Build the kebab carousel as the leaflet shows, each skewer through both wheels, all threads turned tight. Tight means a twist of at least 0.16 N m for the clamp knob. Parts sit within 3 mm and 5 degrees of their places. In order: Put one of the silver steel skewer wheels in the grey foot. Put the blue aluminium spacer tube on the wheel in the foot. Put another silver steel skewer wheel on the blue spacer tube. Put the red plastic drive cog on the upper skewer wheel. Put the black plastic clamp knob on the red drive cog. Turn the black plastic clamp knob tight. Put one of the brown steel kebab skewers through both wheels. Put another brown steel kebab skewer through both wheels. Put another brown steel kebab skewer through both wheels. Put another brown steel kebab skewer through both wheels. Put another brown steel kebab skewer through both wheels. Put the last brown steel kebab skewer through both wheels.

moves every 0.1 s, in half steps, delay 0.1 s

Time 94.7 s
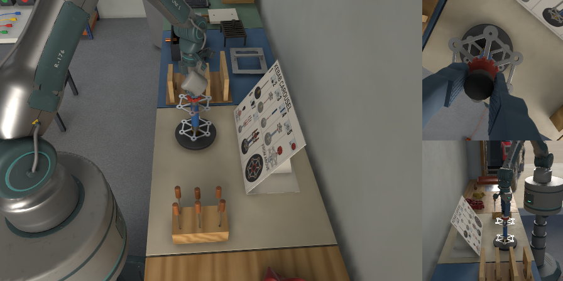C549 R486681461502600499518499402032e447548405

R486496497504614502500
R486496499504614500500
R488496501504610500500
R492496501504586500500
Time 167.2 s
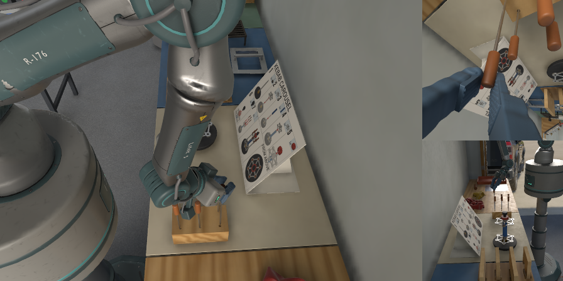C549 R510669366547575548428501569014e493527334

R529430557502488500500
R531430575500488500500
R530430585500488498500
R524432591502488498500
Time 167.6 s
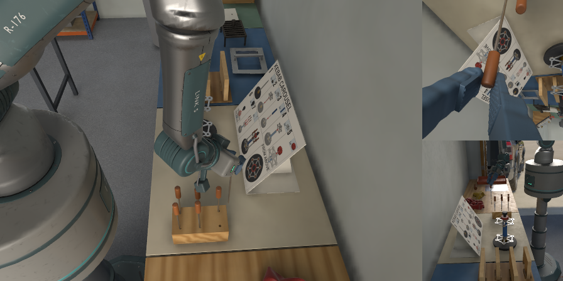C549 R517655380542575551423500563014e483512346

R518434592502486498500
R511440595502486500500
R505444599502488500500
R497448602502488500500
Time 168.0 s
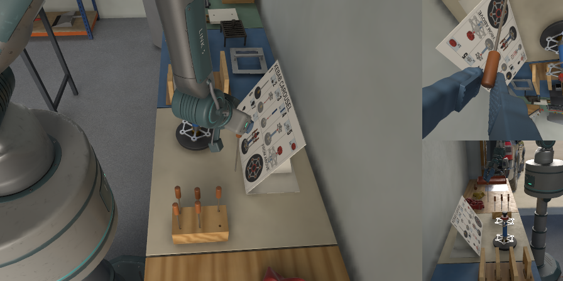C549 R520643400537574556417500556014e472503358

R491452604502488498500
R485458605502488500500
R479462604502488500500
R473466604502488500500
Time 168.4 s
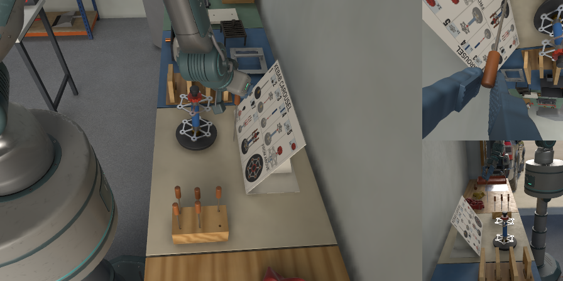C549 R518634422533574559413499549014e463498369

R466472605502488500500
R462478605502488500500
R459482603502488500500
R453488600502488500500
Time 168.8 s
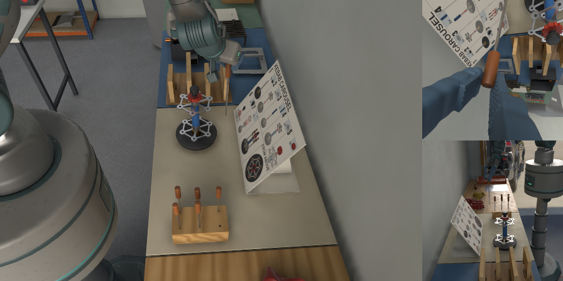C549 R511630444528574561409499542014e456497379

R449492600502488500500
R445498597502490500500
R443504595502490500500
R440512591502490500500
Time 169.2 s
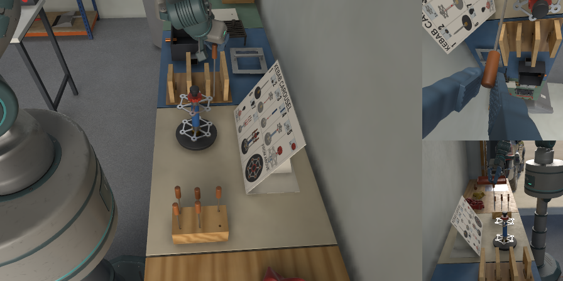C549 R500630465523574563406499535014e451500389

R440518589502488500500
R443532579502488500500
R450540564502490500500
R466540539502492500500
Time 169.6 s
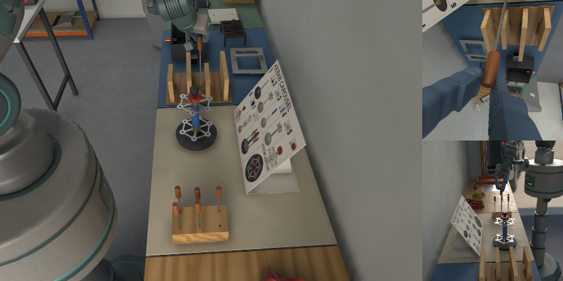C549 R489636482518574565404499528014e448506401

R482532516
R492518501
hold
R498498496
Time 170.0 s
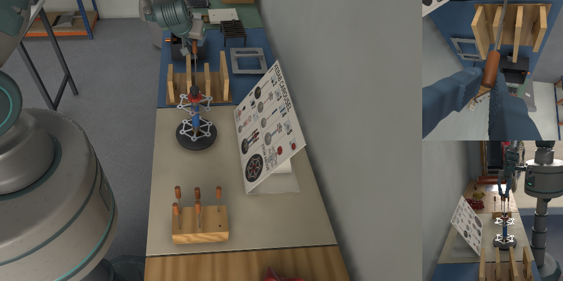C549 R486641485516573566403498526014e449510405

hold
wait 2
R501496494
R503496492
hold
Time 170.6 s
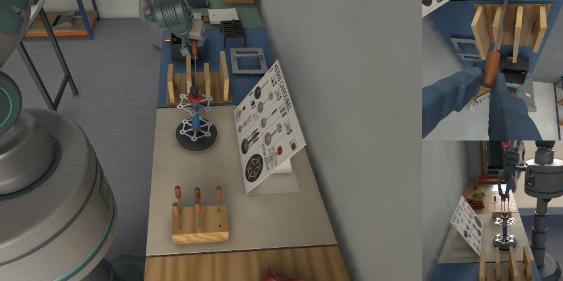C549 R487641485517573566403498526014e449510405

hold
hold
hold
R499500494
R499506492
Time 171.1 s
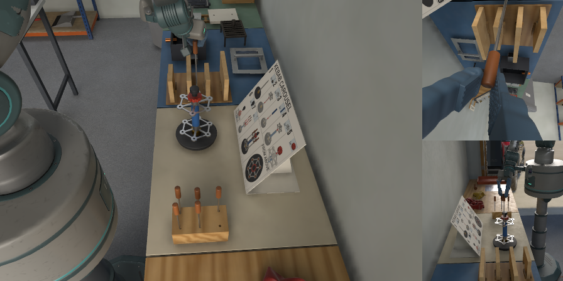C549 R487642484517573566403498526014e450510405

R499508494
R498508496
R498508498
R498508498
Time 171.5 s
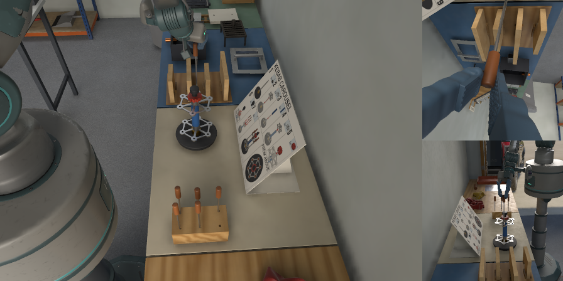C549 R487644484517573566403498526014e450512406

R498508498
R498508496
R498508496
R500506496
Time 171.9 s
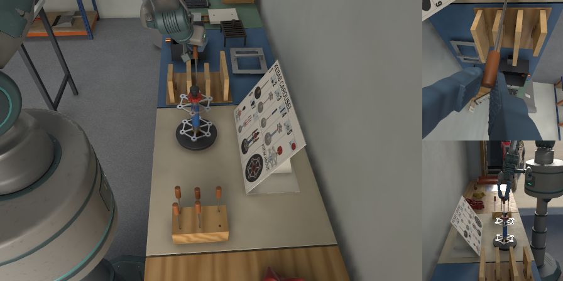C549 R487646484516573566403498526014e451513407

hold
hold
hold
R498514498
R498532498
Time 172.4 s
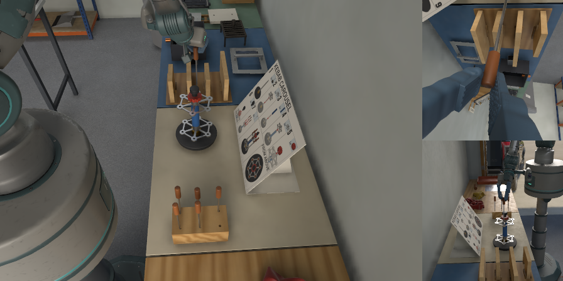C549 R487647484517573566403498526014e452515408

R498550496
R498560496
R498568496
R500570496
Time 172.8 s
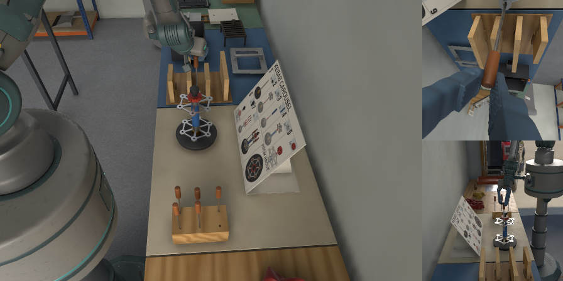C549 R487659484516573566403498526014e456524413

R500568496
R500562496
R498548496
R498534496
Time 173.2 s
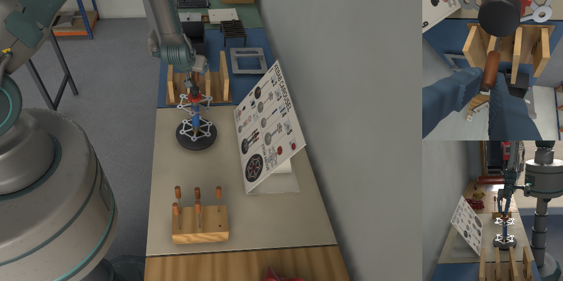C549 R487673484516573566403498526014e460536418

R498514496
R498502496
hold
hold
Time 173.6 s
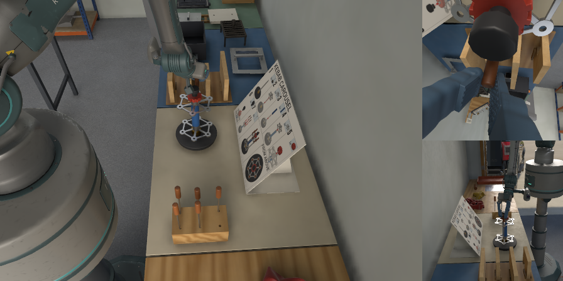C549 R487677484516573566403498526014e460538419

hold
R498500498
R498504498
R498506498
R498506498
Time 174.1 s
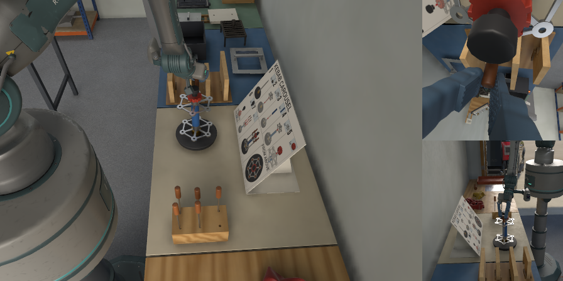C549 R487678484516573566403498526014e460539419

R498506498
R498508496
R498508496
R498506496
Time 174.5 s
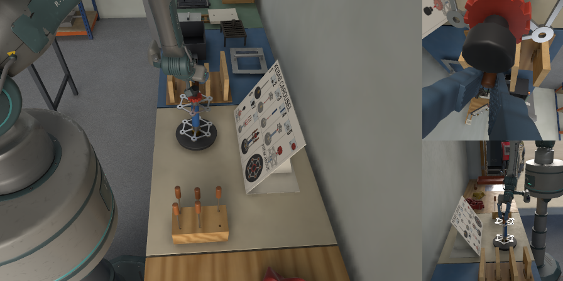C549 R487680484516573566403498526014e461541420

R498506498
R498506498
R498508498
R498508496
